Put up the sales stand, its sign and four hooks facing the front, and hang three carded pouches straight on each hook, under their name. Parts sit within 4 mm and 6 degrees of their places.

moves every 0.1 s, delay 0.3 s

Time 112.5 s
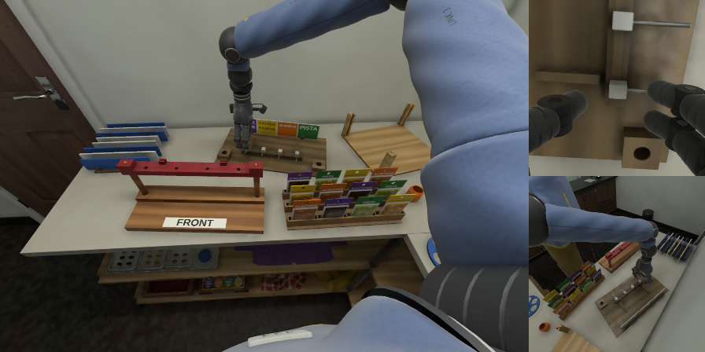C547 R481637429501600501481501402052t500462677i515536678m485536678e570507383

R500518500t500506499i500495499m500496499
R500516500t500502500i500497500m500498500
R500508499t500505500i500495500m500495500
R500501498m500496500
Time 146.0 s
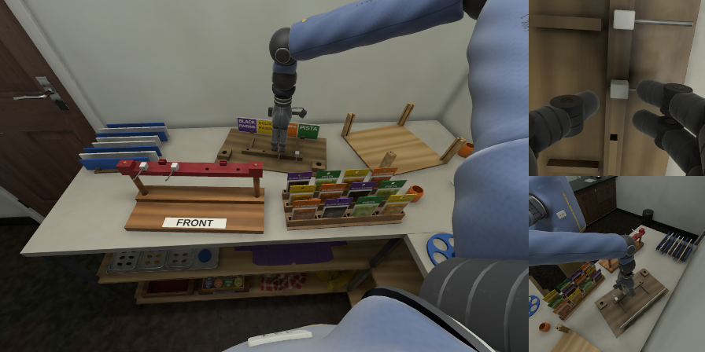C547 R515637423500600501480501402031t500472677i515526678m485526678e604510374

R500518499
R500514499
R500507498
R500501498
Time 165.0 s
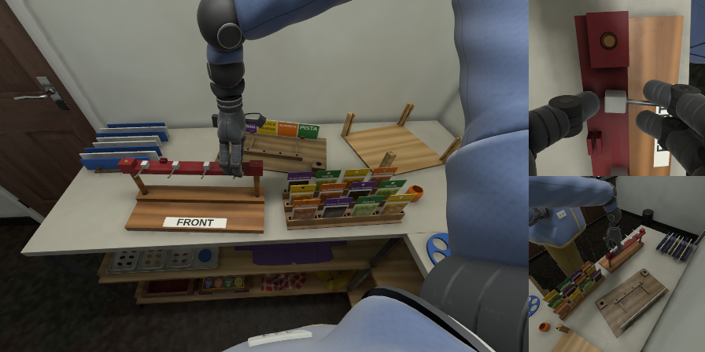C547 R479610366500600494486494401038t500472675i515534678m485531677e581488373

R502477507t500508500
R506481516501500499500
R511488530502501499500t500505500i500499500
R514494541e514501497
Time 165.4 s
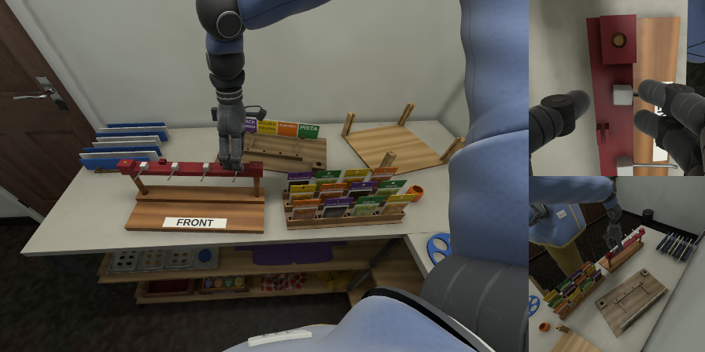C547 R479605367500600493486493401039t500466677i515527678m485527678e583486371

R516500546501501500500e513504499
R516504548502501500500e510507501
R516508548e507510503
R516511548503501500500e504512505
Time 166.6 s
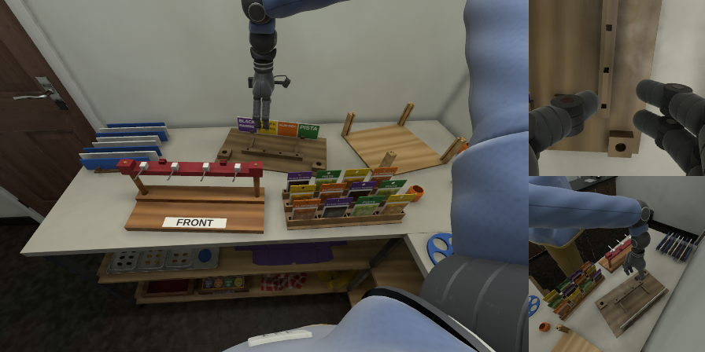C547 R500611425500600497483497402031t500473677i515526678m485526678e590492372

R517515545
R515515541503501500500
R512517533e493524511
R508518522e496527511
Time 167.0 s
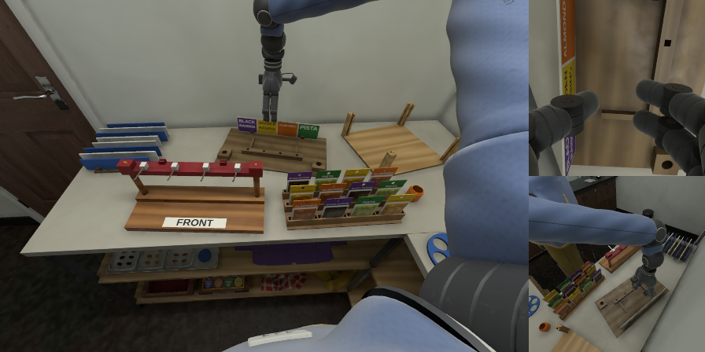C547 R508618446500600499482499402031t500473677i515526678m485526678e586498376

R504519510e499523508
R501515502
hold
hold
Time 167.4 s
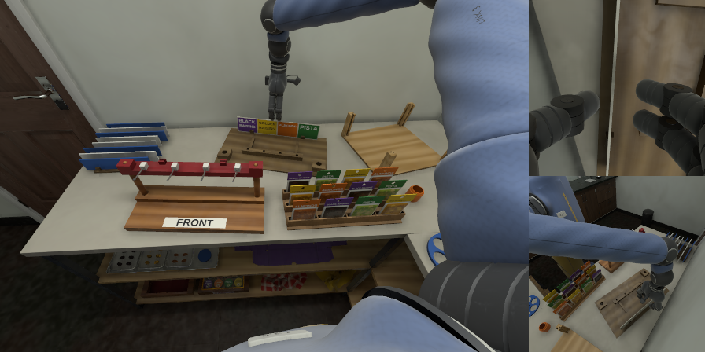C547 R514626459500600500481500402031t500473677i515526678m485526678e583506380

R499498498501500500500
hold
hold
R499506499t500506500i500495500m500495500
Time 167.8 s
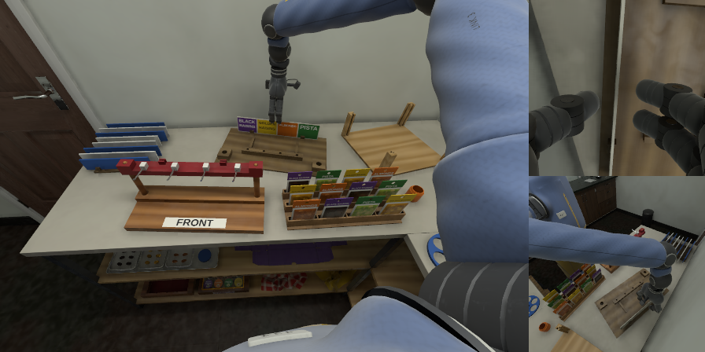C547 R514629460500600501481501402031t500473677i515526678m485526678e584509381

R500514499
R501517499501501500500m500495500
R501514499t500502499i500499500m500499500
R500507498t500505498i500497499m500496499
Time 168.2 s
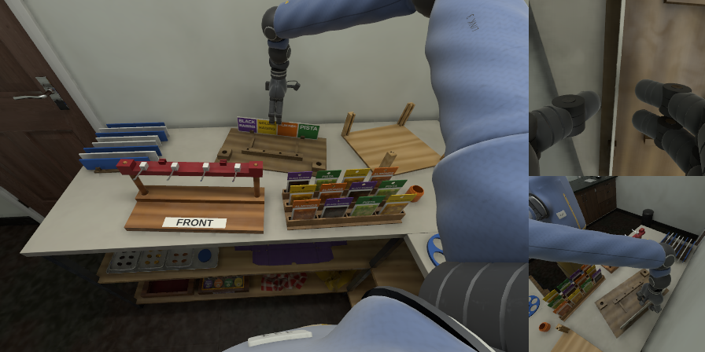C547 R514631460500600501481501402027t500475677i515524678m485524678e584510381

R499501499t500502499i500499500m500499500
Rt500504499i500497499m500497499
Rt500506499i500496499m500496499
Ri500496499
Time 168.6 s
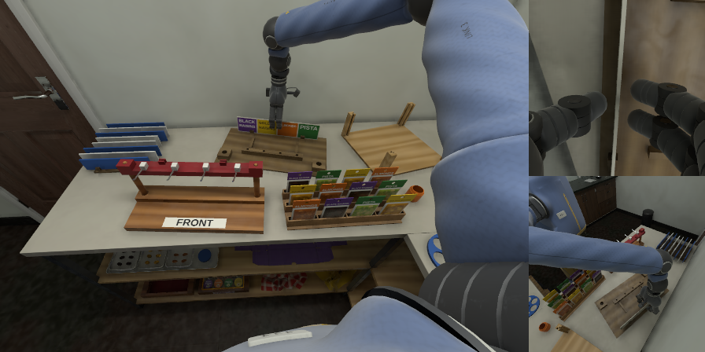C547 R514637460500600502480502402018t500480676i515521678m485520678e584514382

Rt500496501i500501501m500501501
Rt500501502i500498501m500498501
Ri500498501m500497501
Ri500496500
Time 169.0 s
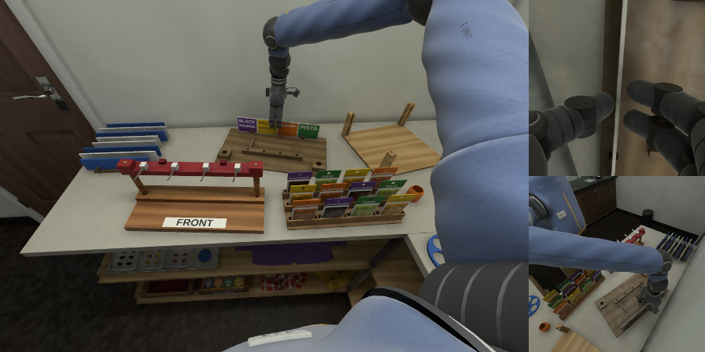C547 R514637460500600502480502402009t500486675i515517677m485517677e584514382

Rt500505500i500496500m500495500
Rt500505500i500496500m500495500
Rt500505500i500496500m500495500
Rt500501500i500496500m500498500
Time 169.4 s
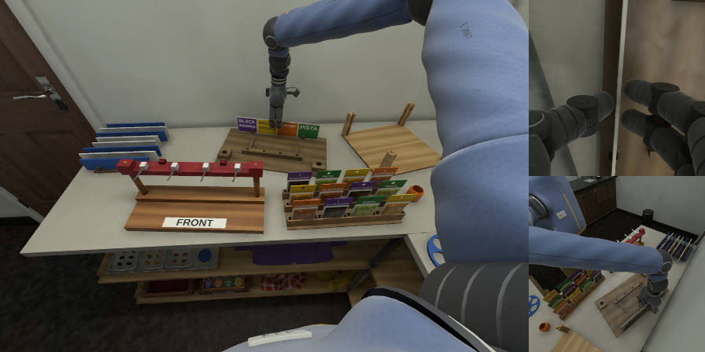C547 R514637460500600502480502402006t500486677i515515678m485515678e584514382

Rt500501499i500501500
Rt500507497i500497499m500495498
Rt500513494i500493497m500491496
Rt500516493i500489496m500488495
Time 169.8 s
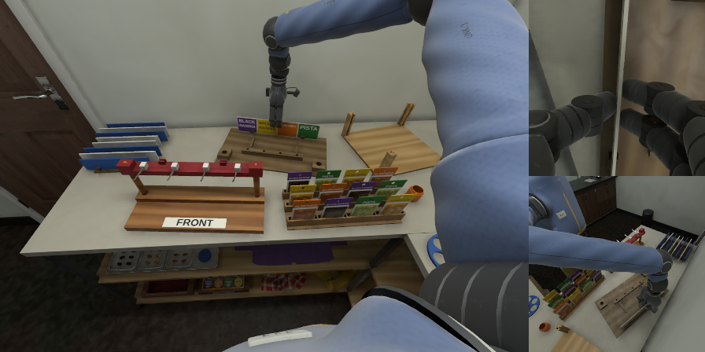C547 R514637460500600502480502402001t500489677i515512678m485512679e584514382

Rt500514493i500489495
R499493498m500488495
R499484498
R498477496i500490496
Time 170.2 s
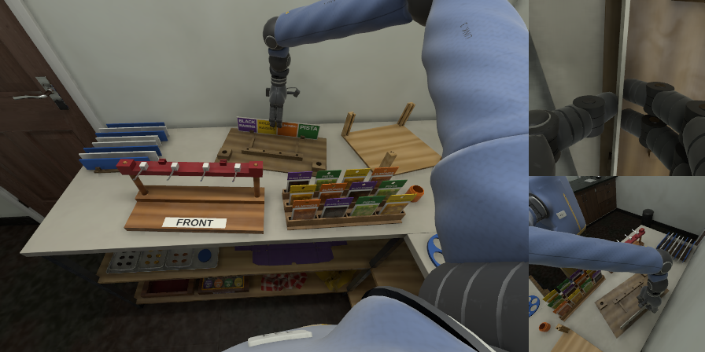C547 R514637460500600502480502402000t500491676i515512678m485512678e584514382

R494475492499499500500
R487475484e494486497
R480475476500498499500e494484496
R475476468500498499500e495488497
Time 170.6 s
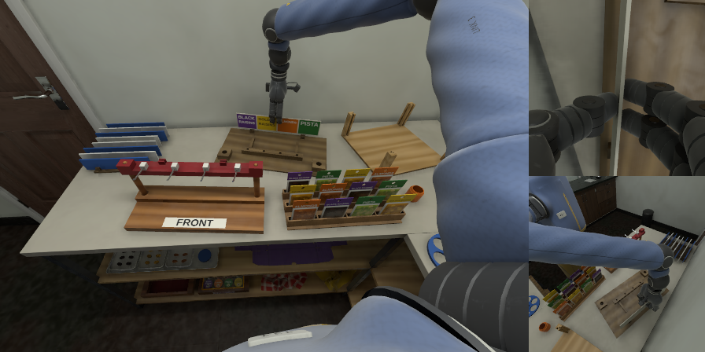C547 R514630459500600502481502402000t500491676i515511678m485511678e585511381

R471477464499499500500e495491498
R469478463e493490498
R469478463499499500500e492490498
R470478462499498500500e491489498
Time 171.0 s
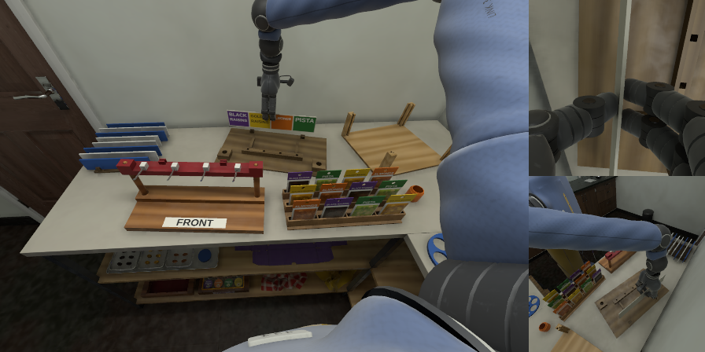C547 R504620448500600502483502401000t500491676i515512678m485511678e584504379

R469478461e490489498
R469478462498499500500e488489498
R470478462498499500500e487489497
R471478462499499500500e484480493
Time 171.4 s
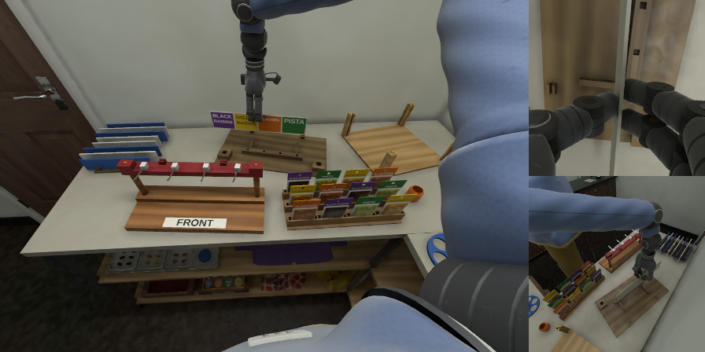C547 R491611432500600502485502401000t500491676i515512678m485511678e582498377

R470477461499499500500e481473490
R470476461499498500500e482477492
R470476462e483484494
R471476463498499501500e484488495
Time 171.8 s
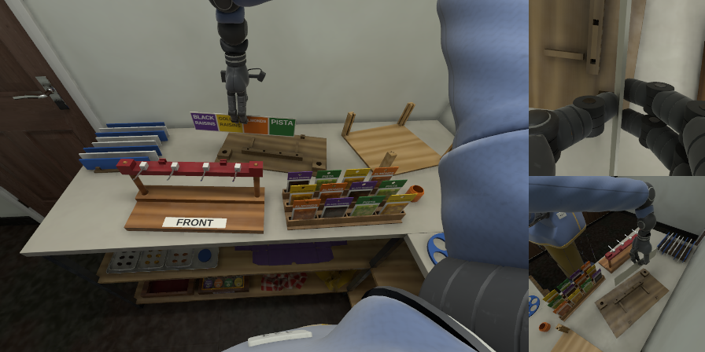C547 R478602416500600501486501401000t500491676i515512678m485511678e576490374

R472478463498498500500
R471478462e480487494
R469479461499498500500e477476487
R469483461498498501500e476477487
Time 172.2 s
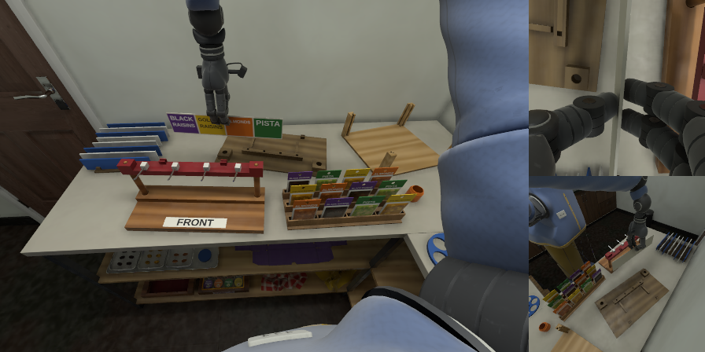C547 R465592400500600499489499401000t500491676i515512678m485511678e568480371

R469488460498497500500
R472497465498497500500
R477508473498497501500
R486514483
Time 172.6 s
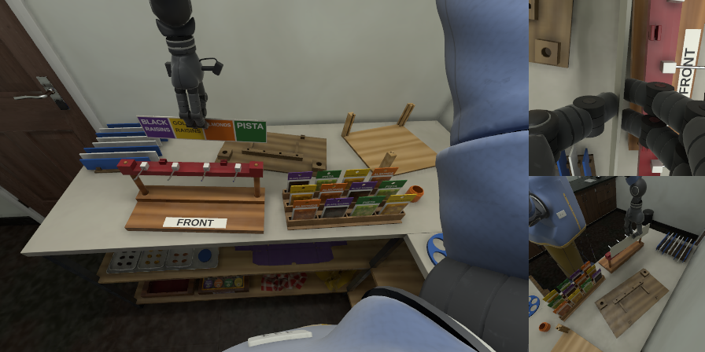C547 R452585383500600498492498400000t500491676i515512678m485511678e558471366

R494516491499499500500
R499511497
R500505499500499501500
hold
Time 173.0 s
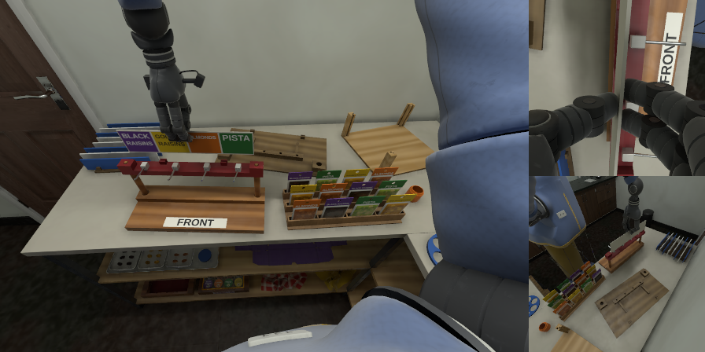C547 R444589373500600496495496400000t500491676i515512678m485511678e550472367

hold
hold
R499503498498500500500e500503501
R500506497497500500500e502506504
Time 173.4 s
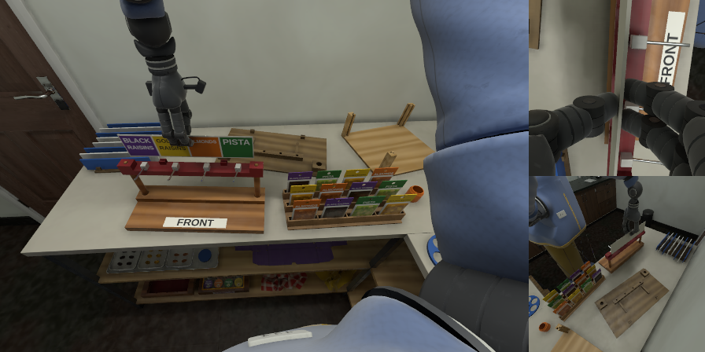C547 R444591373499600496496496400000t500491676i515512678m485511678e550474368

R501504498t500513494i500489495m500487494
hold
hold
hold
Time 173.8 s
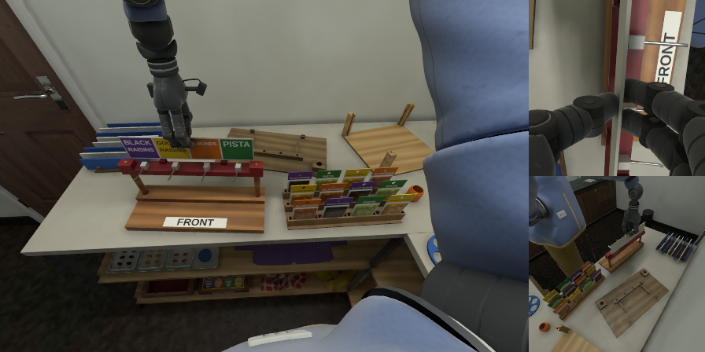C547 R444593373499600493496493400000t500491676i515512678m485511678e550475369

R499498499500499500500
hold
hold
hold
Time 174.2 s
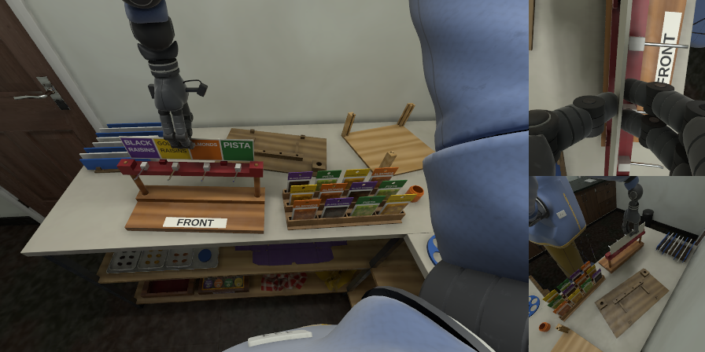C547 R444593373499600493497493400000t500491676i515512678m485511678e550475369

R499500499
R499501499
hold
R500500499
R500502499
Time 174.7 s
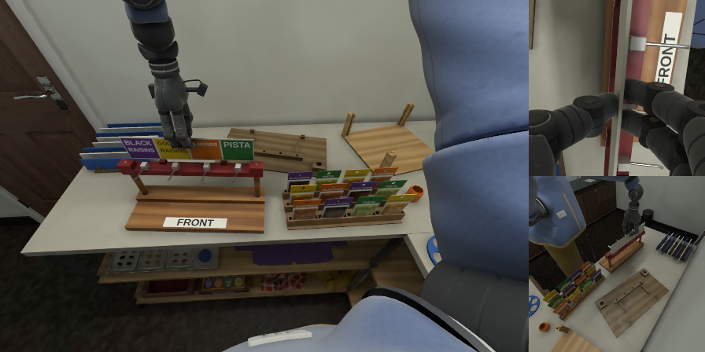C547 R444594373499600493497493400000t500491676i515511678m485511678e550476369

R499505499
R499508499
R499509499
hold
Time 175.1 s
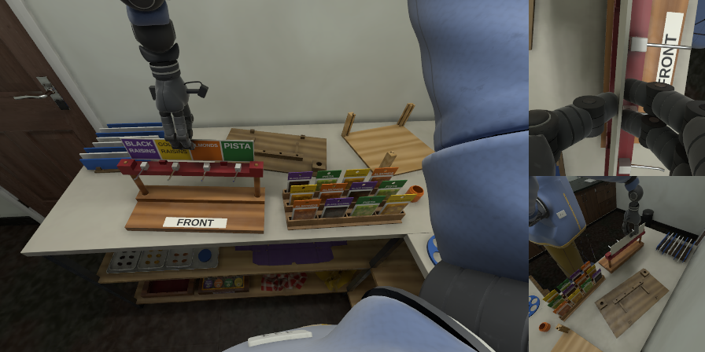C547 R444595373499600493497493400000t500491676i515512678m485511678e550476370

R499507499t500513494i500490496m500488496
hold
hold
R500502498
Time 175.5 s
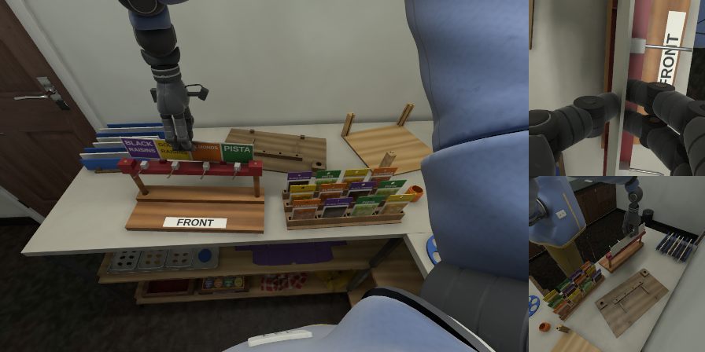C547 R444596374499600494497494400000t500492676i515512677m485511677e549478371

R500497498
R499493498
R499490498
R500492497
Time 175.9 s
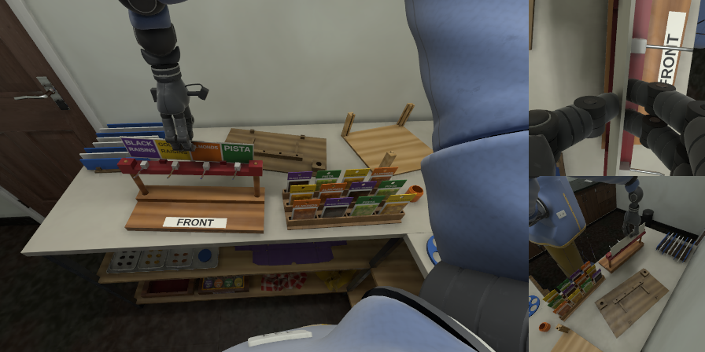C547 R444596374499600493497493400000t500492675i515513678m485512678e550477371

hold
R499498499
hold
hold
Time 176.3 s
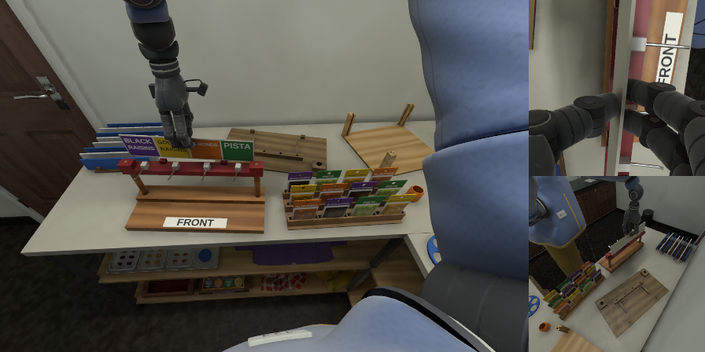C547 R444593373499600493497493400000t500492676i515513678m485512678e550476370

hold
R499499498499500499500
R499499498498499498500
R498500499497499498500
R498500499497499498500
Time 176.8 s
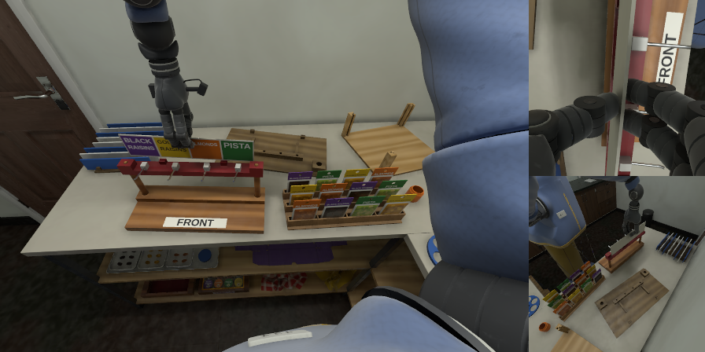C547 R444593373499600493497493400000t500492676i515513678m485512678e550476370

hold
hold
hold
hold
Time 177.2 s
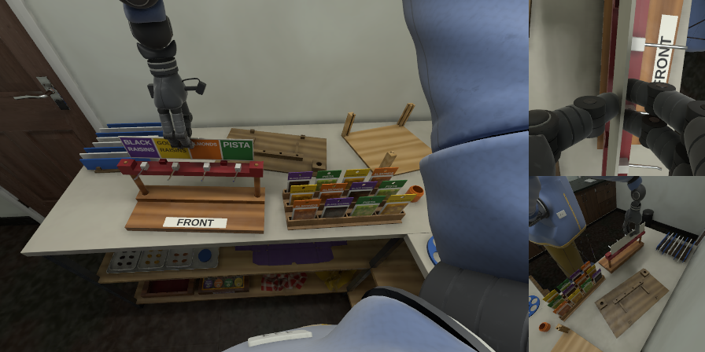C547 R444594373502599489498489401000t500492676i515513678m485512678e547477370

R500500498
R501501498e499500499
hold
R499499498
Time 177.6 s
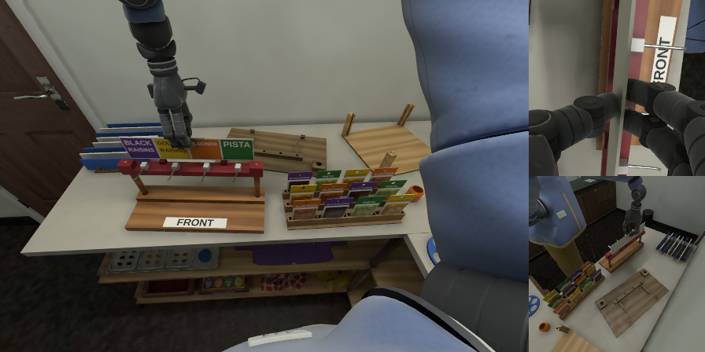C547 R444594373502599489499489401000t500492676i515513678m485512678e547476370

R499501498
R499505499
R499508499
R499509499
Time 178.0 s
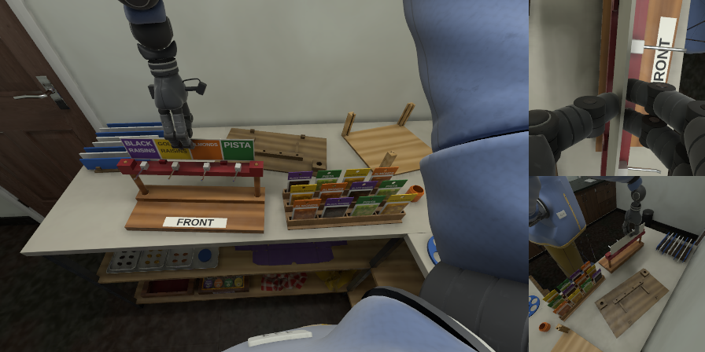C547 R444594373502599489498489401000t500492676i515513678m485512678e547476369

R499507499
hold
R500499499
hold
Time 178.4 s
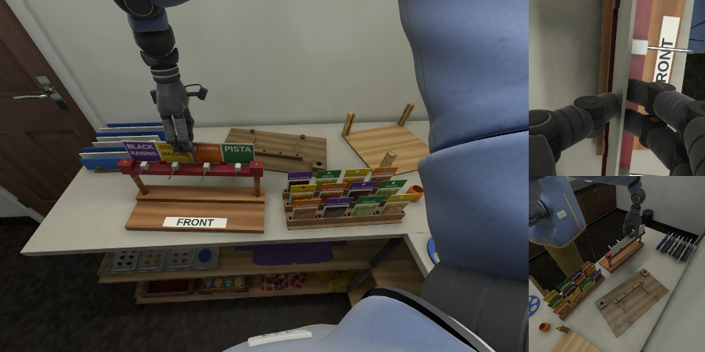C547 R444598373502599489498489401000t500492676i515513678m485512679e547478371

hold
hold
hold
hold
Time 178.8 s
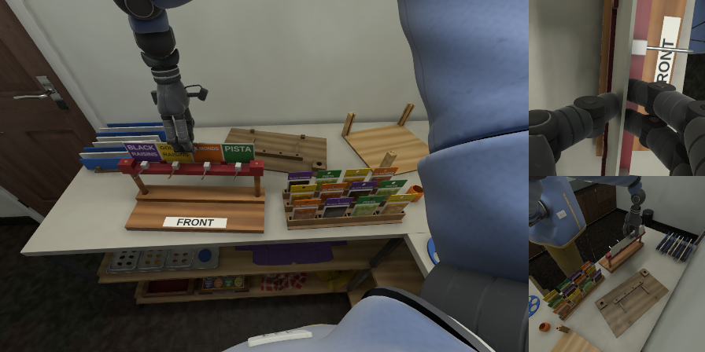C547 R444598374502599489498489401000t500492676i515513678m485512679e547478371

R499498498
hold
hold
R499498499
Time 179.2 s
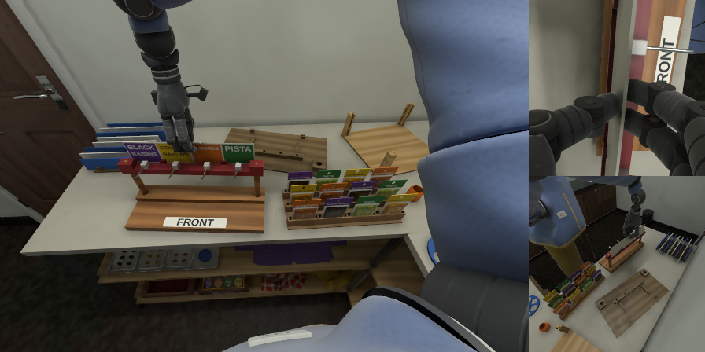C547 R444598374502599489498489401000t500492676i515513678m485512679e547478371

hold
hold
hold
hold
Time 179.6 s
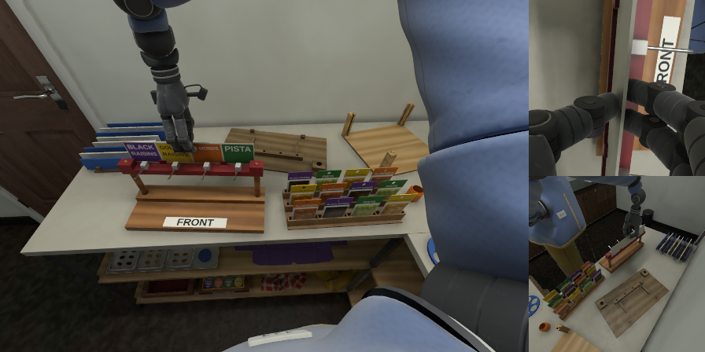C547 R444598374502599489498489401000t500492676i515513678m485512679e547478371

hold
hold
R500499498499500500500
R500499498498500500500
R499499499498500500500
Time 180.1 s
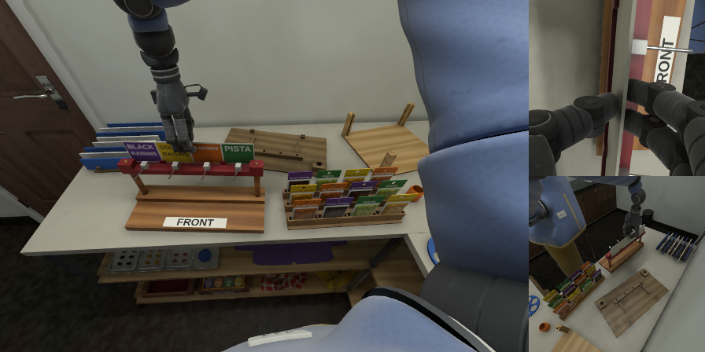C547 R444598374502599489498489401000t500492676i515513678m485512679e547478371

R499498499498500500500
R500499499498500500500
hold
R499499498499500500500
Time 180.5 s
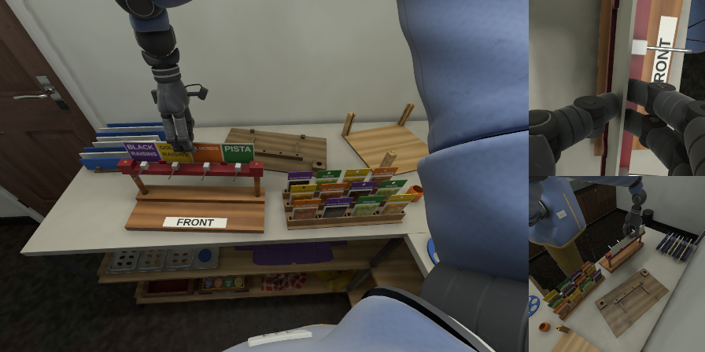C547 R444598373502599486498486401000t500492676i515513678m485512679e547479371

hold
hold
hold
R500499499t500507497i500494498m500493497
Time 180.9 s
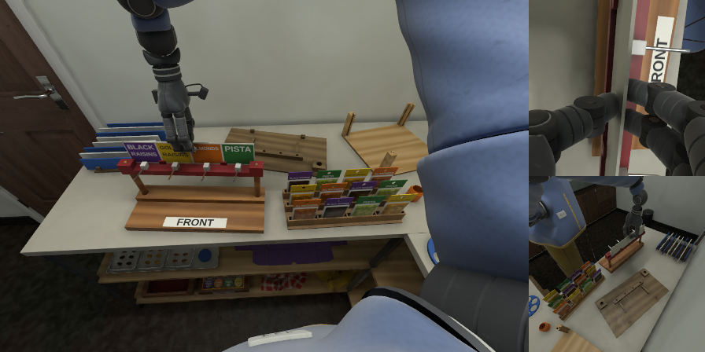C547 R444598373502599484498484401000t500492676i515513678m485512679e547479372

Rt500501500i500499500m500499500
Rt500498500i500502500m500502500
Rt500497500i500503500m500503500
Rt500496499i500504499m500504499
Rt500490500i500507500m500507500
Ri500505500m500505499
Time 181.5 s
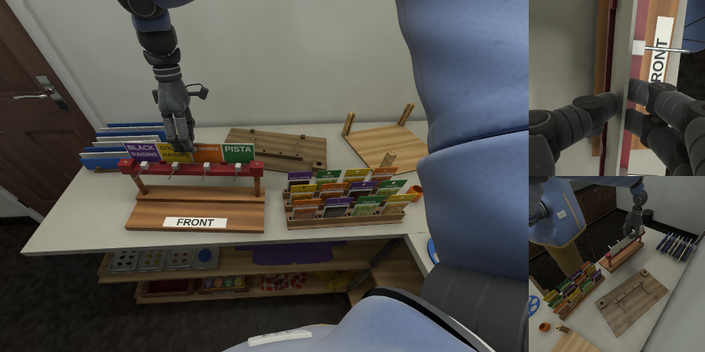C547 R444598373502599484498484401001t500491676i515514678m485514679e547480372

Rt500493501i500502501m500503500
hold
Ri500499500
R499495499
